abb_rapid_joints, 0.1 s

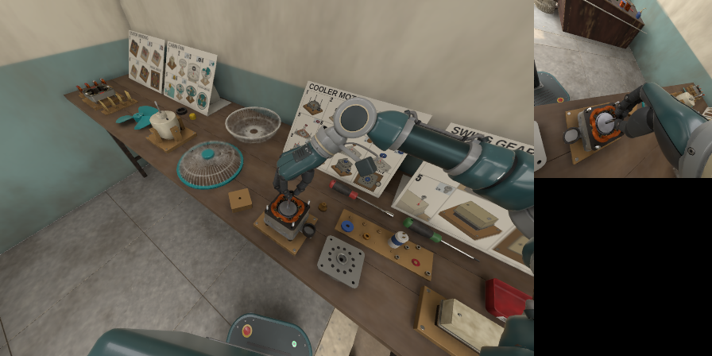R joints 89 41 -84 110 117 -67 -46, 415 10 183, 0 1 -100, -35 94 1, 6, tips 15 33 125, 24 52 125, 7 57 125, -10 42 56, -22 42 51. Torso joints 650. Base. Camera 129 13 567, 63 13 -76, 20 -98 0
MoveAbsJ [89.4,40.8,-84.4,109.7,117.1,-67.4,-45.7], vmax, fine, tool0;
g_MoveTo 6.5;
Set_thumb [14.9,33.1,124.5];
Set_index [23.9,52.4,124.7];
Set_middle [6.8,56.9,125.4];
Set_ring [-10.3,42.1,55.9];
Set_little [-21.9,41.6,51.1];
Set_torso [649.9];
Set_base [0.0,0.0,0.0];

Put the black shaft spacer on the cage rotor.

MoveAbsJ [87.1,41.0,-85.2,109.9,115.2,-66.1,-46.6], vmax, fine, tool0;
g_MoveTo 0.0;
Set_thumb [15.8,45.7,120.9];
Set_index [22.6,48.3,123.2];
Set_middle [6.2,49.7,122.2];
Set_ring [-10.5,42.3,55.6];
Set_little [-21.4,41.2,51.9];
